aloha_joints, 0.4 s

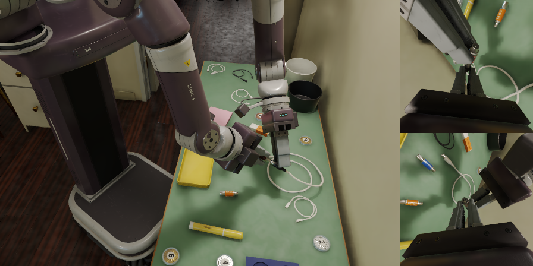R joints -10 66 15 83 -73 -41 104, 540 34 117, 29 68 -67, 14 66 74, 13. L joints -1 67 17 84 -51 -38 102, 583 70 95, 54 -50 -68, -48 49 -73, 11. Torso joints 746. Base. Camera 725 -437 660, -44 57 -69, 79 61 0
[-0.022, 1.169, 0.289, 1.462, -0.897, -0.668, 1.773, 0.12, -0.169, 1.148, 0.256, 1.445, -1.269, -0.714, 1.819, 0.14, 0.746, 0.000, 0.000, 0.000]

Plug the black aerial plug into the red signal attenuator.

[-0.028, 1.140, 0.307, 1.492, -0.871, -0.680, 1.748, 0.00, -0.169, 1.148, 0.256, 1.445, -1.269, -0.714, 1.820, 0.00, 0.746, 0.000, 0.000, 0.000]
